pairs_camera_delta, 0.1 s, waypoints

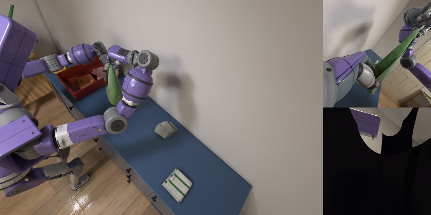R -237 -210 745, -53 12 84, -73 -57 -38, 0, tips 10 44 124, 18 50 125, 7 45 63, -10 43 56. L -301 -157 909, -16 95 -27, -98 -18 -7, 7, tips 15 -31 124, 15 -63 125, 6 -43 74, -10 -41 66. Base. Camera 1000, 16 -53 -83

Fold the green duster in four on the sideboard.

R: position x=+0 y=+0 z=+0 rotation rx=-0.4 ry=+0.0 rz=+0.4 thumb thumb_x=+7 thumb_y=+21 thumb_z=-9 index index_x=+3 index_y=-21 index_z=-10 middle middle_x=+0 middle_y=+0 middle_z=+0 ring ring_x=+0 ring_y=+0 ring_z=+0 | L: position x=+0 y=-1 z=+0 rotation rx=+0.1 ry=-0.2 rz=-0.3 grip=-1 thumb thumb_x=+0 thumb_y=+0 thumb_z=+0 index index_x=-1 index_y=+0 index_z=+0 middle middle_x=+0 middle_y=+0 middle_z=-1 ring ring_x=+0 ring_y=+0 ring_z=+0 | base forward=+0 left=+0 turn_left=+0.0
